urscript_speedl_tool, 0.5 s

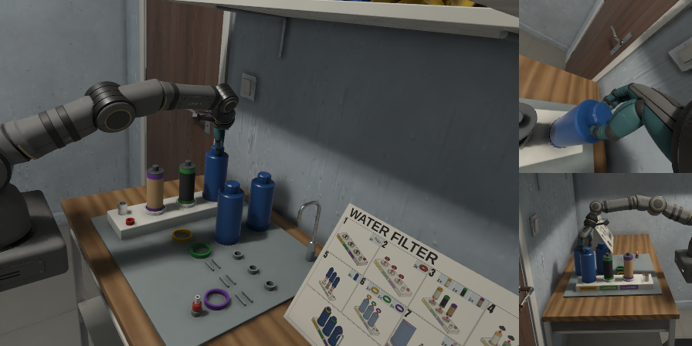R -87 386 1073, 0 100 0, -1 0 100, 34, tips 12 16 104, 20 63 105, 5 63 105. Base. Camera 608, 5 39 92, 99 -12 0

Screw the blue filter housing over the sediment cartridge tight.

speedl(in_tool([0.001, 0.001, 0.003, 0.01, -0.01, 1.38]), a=5)
rq_move(193)
set_thumb([0.000, -0.009, 0.005])
set_index([0.000, 0.000, 0.001])
set_middle([0.000, 0.001, 0.003])
set_base([0.000, 0.000, 0.000])
